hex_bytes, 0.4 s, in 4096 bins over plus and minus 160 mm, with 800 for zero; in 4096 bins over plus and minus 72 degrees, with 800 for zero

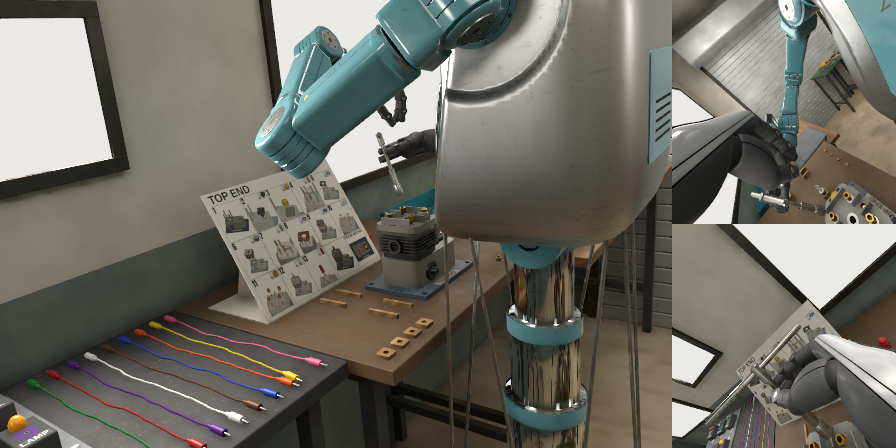R 94 201 1308, -72 6 -69, -64 30 70, 4, tips 15 38 124, 21 56 124, 4 56 125. L 110 117 1212, 27 94 21, -75 34 -57, 4, tips 16 -37 124, 24 -56 126, 6 -56 125. Base. Camera 498, -3 26 96, 99 10 0

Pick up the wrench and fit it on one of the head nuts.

73683F80C800800800FFF800800800800800800800800800800800800800800800F4E800800800800800800800800800800800800
